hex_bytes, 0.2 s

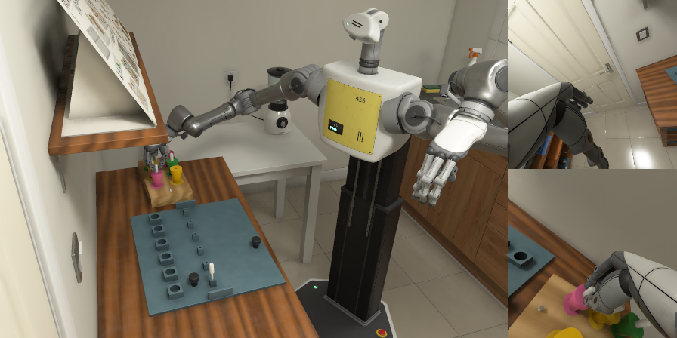R -379 902 1594, -4 100 -2, -94 -4 -33, 8, tips 16 38 134, 26 64 136, 7 61 135, -11 45 66. L 385 474 786, 0 100 0, 73 0 68, 104, tips 9 10 133, 25 -112 135, 7 -113 135, -11 -113 131. Base. Camera 1901, 1 49 87, 100 -2 0

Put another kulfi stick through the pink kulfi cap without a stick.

800800800800800800E557FE7F47FC80481480380180F800800800800800800800800800800000800800800800800800800800800800800800800800800
